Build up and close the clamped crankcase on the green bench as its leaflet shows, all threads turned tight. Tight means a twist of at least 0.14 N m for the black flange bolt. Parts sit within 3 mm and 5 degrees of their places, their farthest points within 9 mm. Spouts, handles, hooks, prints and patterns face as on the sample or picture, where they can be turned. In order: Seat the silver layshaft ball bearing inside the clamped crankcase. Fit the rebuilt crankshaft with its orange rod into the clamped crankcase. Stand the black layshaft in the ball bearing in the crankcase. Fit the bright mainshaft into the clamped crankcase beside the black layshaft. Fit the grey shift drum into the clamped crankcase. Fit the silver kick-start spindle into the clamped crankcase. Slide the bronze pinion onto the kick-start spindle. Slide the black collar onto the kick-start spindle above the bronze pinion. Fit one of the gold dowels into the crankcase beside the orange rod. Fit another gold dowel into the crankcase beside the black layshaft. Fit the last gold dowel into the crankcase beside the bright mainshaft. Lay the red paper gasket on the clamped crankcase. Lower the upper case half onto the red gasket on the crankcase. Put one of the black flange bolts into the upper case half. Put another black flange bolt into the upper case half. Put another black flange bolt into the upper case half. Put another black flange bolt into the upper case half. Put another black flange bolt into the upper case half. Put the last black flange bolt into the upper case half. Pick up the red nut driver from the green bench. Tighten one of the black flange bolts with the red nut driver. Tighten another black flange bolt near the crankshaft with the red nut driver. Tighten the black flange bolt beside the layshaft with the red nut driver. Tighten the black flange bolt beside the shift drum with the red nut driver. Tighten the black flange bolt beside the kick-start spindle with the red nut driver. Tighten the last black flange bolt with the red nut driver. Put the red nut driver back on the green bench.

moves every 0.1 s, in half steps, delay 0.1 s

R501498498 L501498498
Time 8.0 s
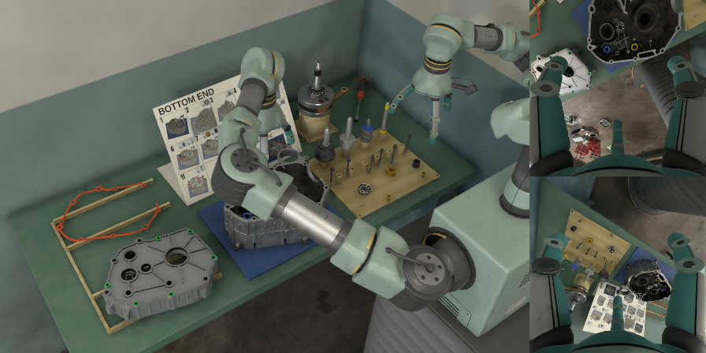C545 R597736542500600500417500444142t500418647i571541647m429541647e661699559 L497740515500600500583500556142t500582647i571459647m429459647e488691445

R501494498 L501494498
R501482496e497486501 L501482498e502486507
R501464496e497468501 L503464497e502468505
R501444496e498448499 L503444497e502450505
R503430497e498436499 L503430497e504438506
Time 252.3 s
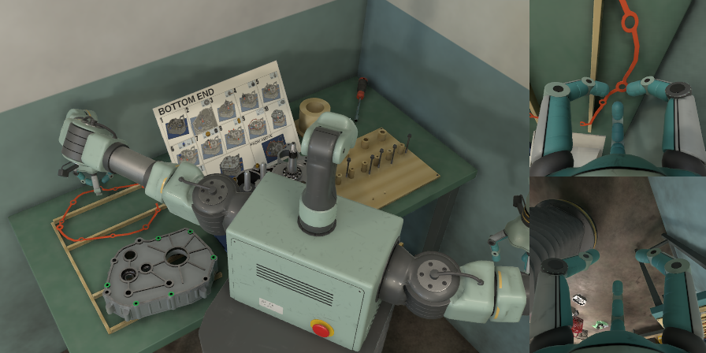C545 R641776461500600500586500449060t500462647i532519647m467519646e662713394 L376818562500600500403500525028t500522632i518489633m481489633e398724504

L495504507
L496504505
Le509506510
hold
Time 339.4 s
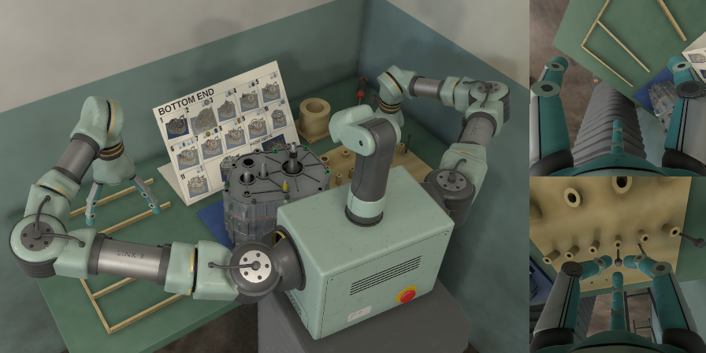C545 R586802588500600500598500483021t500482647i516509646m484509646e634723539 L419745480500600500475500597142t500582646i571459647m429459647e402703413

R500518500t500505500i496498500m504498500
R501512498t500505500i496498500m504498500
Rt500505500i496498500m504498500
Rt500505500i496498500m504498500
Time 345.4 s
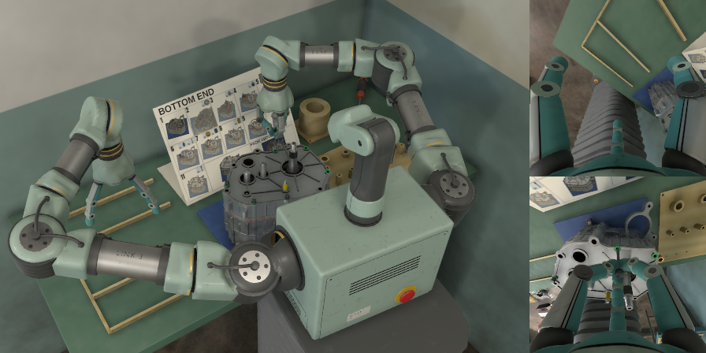C545 R505761558503600498598497483001t500494646i507505646m492505646e574701547 L418745480500600500475500597142t500582646i571459647m429459647e402703413

R503512499
R504508499
hold
hold
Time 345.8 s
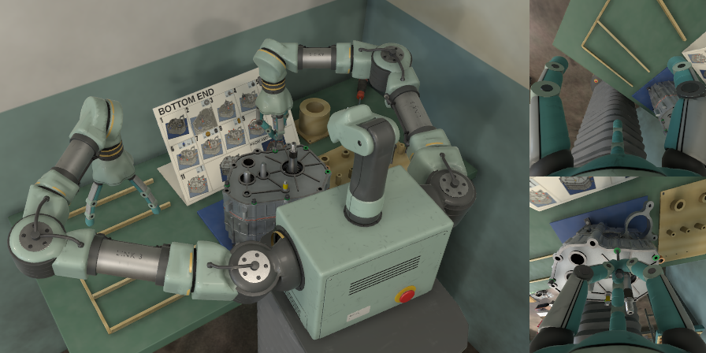C545 R505763558504600497598496483000t500495645i506504645m494505646e573702547 L418745480500600500475500597142t500582646i571459647m429459647e402703413

Rt500505498i493495496m507495496
Rt500505497
Rm507495495
hold
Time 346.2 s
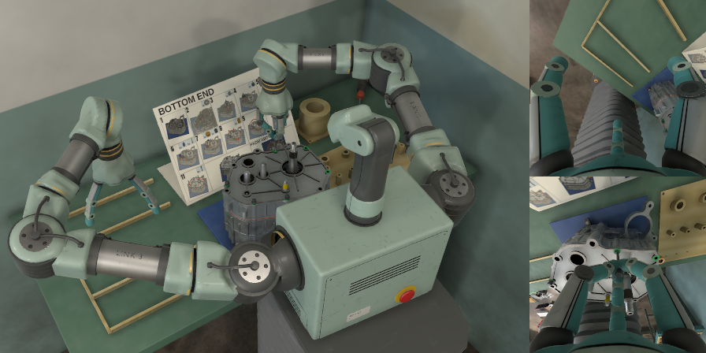C545 R505763558504600497598496483000t500495646i506503646m494504646e573702547 L418745480500600500475500597142t500582646i571459647m429459647e402703413

R503500499i491496495
R503508499
R503520499
R503534497
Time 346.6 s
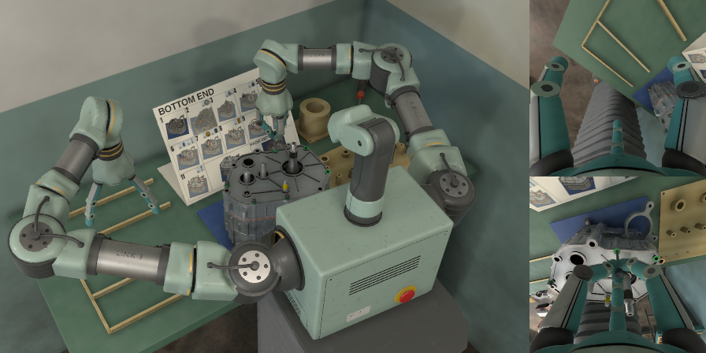C545 R505765558504600497598496483000t500494646i507504646m492504646e573703547 L418745480500600500475500597142t500582646i571459647m429459647e402703413

R503546497
R503544499i489495494m511495494
R503538499
R503526499i492497495
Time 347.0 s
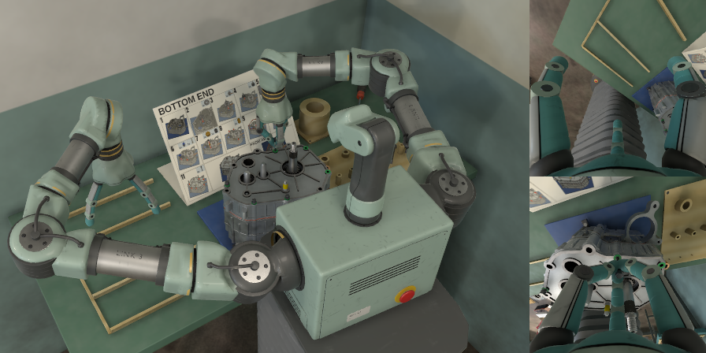C545 R505771558504600497598496483000t500497644i505502645m494503645e573708548 L418746480500600500475500597142t500582646i571459647m429459647e402703413

R503518497t500504498
R503512497i492498495m509497495
Ri493496495
hold
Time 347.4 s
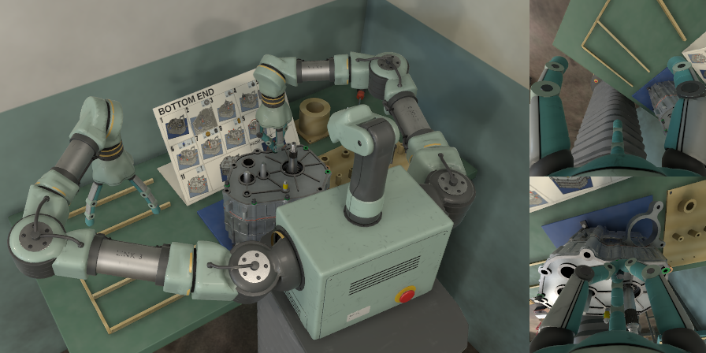C545 R505774558504600497598496483000t500498644i505502645m494503645e573709548 L418746480500600500475500597142t500582646i571459647m429459647e402703413

R504498499m509498496
Rm509499496
hold
Ri494498497m507499497
